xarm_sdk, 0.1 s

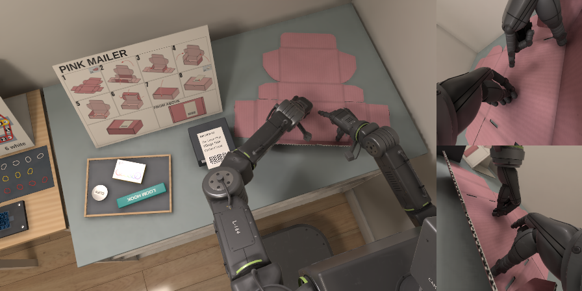R 467 -194 826, 21 6 -97, 94 26 22, 62, tips 13 -12 103, 13 89 104, 5 36 62, -8 33 55, -18 32 50. L 528 -120 812, 1 -1 -100, -50 87 -1, 0, tips 12 -51 100, 19 -37 101, 3 -38 102, -10 -42 102, -23 -44 92. Base. Camera 202 270 1888, 28 -10 -95, -32 -95 0
right.set_servo_cartesian([467.4, -194.2, 826.4, 167.1, -0.2, 105.4])
right.set_gripper_position(657)
right.move_thumb(12.5, -12.0, 102.7)
right.move_index(12.7, 89.2, 103.7)
right.move_middle(4.9, 36.5, 62.3)
right.move_ring(-8.3, 33.5, 55.3)
right.move_little(-18.3, 32.5, 49.7)
left.set_servo_cartesian([528.0, -120.4, 811.6, -179.3, 0.4, -150.0])
left.set_gripper_position(0)
left.move_thumb(11.6, -50.6, 100.4)
left.move_index(19.5, -37.2, 101.2)
left.move_middle(2.9, -37.7, 101.7)
left.move_ring(-10.3, -41.5, 102.0)
left.move_little(-22.6, -43.7, 91.7)
base.move(0.0, 0.0, 0.0)

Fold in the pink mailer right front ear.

right.set_servo_cartesian([469.1, -194.3, 827.2, 167.1, -0.2, 105.4])
right.set_gripper_position(646)
right.move_thumb(13.5, -9.0, 103.7)
right.move_index(12.7, 86.7, 104.7)
right.move_middle(5.3, 36.7, 62.7)
right.move_ring(-8.3, 33.9, 55.7)
right.move_little(-18.0, 32.5, 50.0)
left.set_servo_cartesian([528.1, -120.6, 809.7, -179.4, 0.3, -150.0])
left.move_thumb(10.0, -39.0, 104.4)
left.move_index(20.9, -39.7, 101.8)
left.move_middle(1.8, -42.1, 104.1)
left.move_ring(-10.3, -42.3, 102.3)
left.move_little(-23.1, -44.4, 91.7)
base.move(-0.1, 0.0, 0.0)
